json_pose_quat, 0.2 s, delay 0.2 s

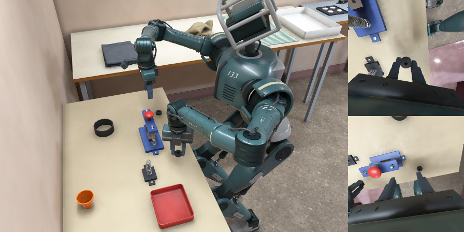R 431 -76 984, -1 -1 -100, 0 -100 1, 55. L 380 179 859, 0 0 -100, -90 44 0, 28. Base. Camera 614 945 1691, -21 -74 -63, -96 28 -1
{"right": {"position": [0.431, -0.076, 0.984], "rotation": [0.003, 1.000, 0.000, -0.006], "gripper": 0.055}, "left": {"position": [0.380, 0.179, 0.859], "rotation": [0.000, 0.530, -0.848, -0.001], "gripper": 0.028}, "base": [0.000, 0.000, 0.000]}

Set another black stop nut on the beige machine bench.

{"right": {"position": [0.451, 0.000, 0.981], "rotation": [0.001, 1.000, 0.000, -0.004]}, "left": {"position": [0.380, 0.179, 0.825], "rotation": [0.000, 0.530, -0.848, -0.002], "gripper": 0.018}}
